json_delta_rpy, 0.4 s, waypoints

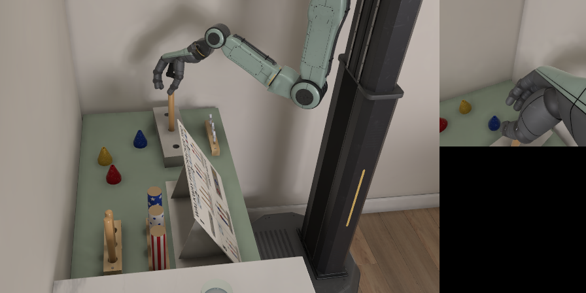R 513 -206 251, 35 28 -89, 63 -77 0, 32, tips 20 31 149, 31 81 150, 9 81 149, -13 49 80. Base. Camera 645 1286 1195, -17 -76 -63, -98 18 5

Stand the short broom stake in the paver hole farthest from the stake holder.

{"arm": {"position": {"x": 79.9, "y": 119.4, "z": -5.7}, "rotation": {"roll": -0.5, "pitch": 0.5, "yaw": 0.0}, "thumb": {"thumb_x": 0.0, "thumb_y": 0.4, "thumb_z": 0.0}, "index": {"index_x": 0.0, "index_y": 0.1, "index_z": 0.0}, "middle": {"middle_x": 0.0, "middle_y": -0.1, "middle_z": 0.0}, "ring": {"ring_x": -0.5, "ring_y": -0.4, "ring_z": 0.0}}}
